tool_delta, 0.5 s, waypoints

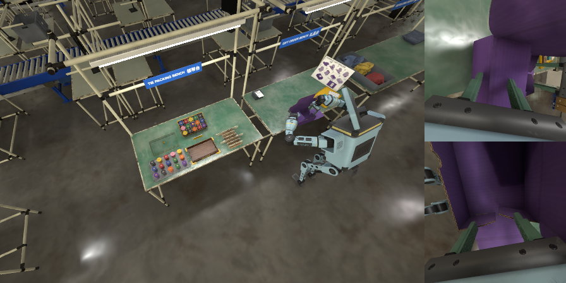R 1163 1661 1409, -6 100 -3, -45 0 89, 75. L 939 1653 1320, 48 73 49, 78 -61 15, 50. Base. Camera 2548, -3 85 52, 100 4 0

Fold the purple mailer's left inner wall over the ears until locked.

R499498511500500499501 L495500517540501499501 B500500500
